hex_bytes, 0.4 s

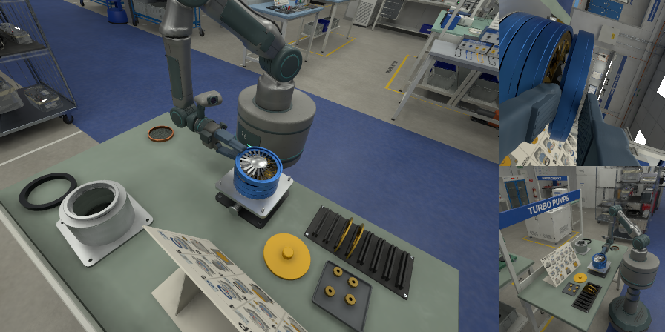R 18 471 564, 81 9 -57, 7 -100 -6, 22. Base. Camera 647, 7 69 72, 100 -10 0

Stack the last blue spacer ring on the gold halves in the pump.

8017BB73C800800800C11800800800
